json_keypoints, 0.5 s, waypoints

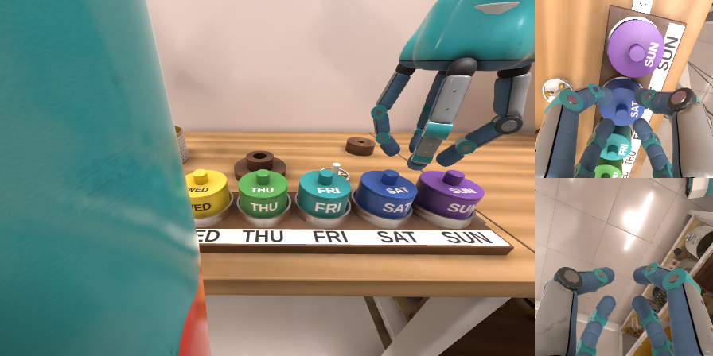R 284 -683 132, 0 1 -100, 79 62 1, 29, tips 0 -22 123, 21 0 123, 0 21 123, -21 0 123. L 357 159 94, 1 0 -100, 44 -90 1, 32, tips 0 23 123, 23 0 123, 0 -23 123, -23 0 123. Base. Head 60 31. Camera 122 77 174, 43 74 -52, 86 -51 0
{"right": {"points": [283.5, -684.2, 251.8, 264.4, -697.7, 131.6, 303.0, -667.4, 132.1], "thumb": [0.0, -21.5, 123.1], "index": [21.4, 0.0, 123.3], "middle": [0.0, 21.0, 122.8], "ring": [-21.3, 0.0, 123.3]}, "left": {"points": [355.6, 159.3, 214.0, 368.1, 135.6, 94.2, 345.3, 182.4, 93.9], "thumb": [0.0, 22.9, 122.6], "index": [23.2, 0.0, 123.2], "middle": [0.0, -22.5, 122.9], "ring": [-22.8, 0.0, 123.2]}, "base": [0.0, 0.0, 0.000], "head": [1.041, 0.548]}

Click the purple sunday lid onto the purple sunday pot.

{"right": {"points": [282.9, -683.5, 251.9, 264.7, -697.2, 131.6, 303.0, -667.5, 132.2], "thumb": [0.0, -21.1, 122.3], "index": [21.3, 0.0, 123.3], "middle": [0.0, 21.5, 122.6], "ring": [-21.7, 0.0, 122.6]}, "left": {"points": [337.7, 168.7, 210.4, 348.6, 144.5, 90.5, 326.2, 191.8, 90.3], "thumb": [0.0, 23.0, 122.6], "index": [24.4, 0.0, 122.6], "middle": [0.0, -23.5, 122.5], "ring": [-23.8, 0.0, 122.7]}, "base": [0.4, -0.1, 0.001]}
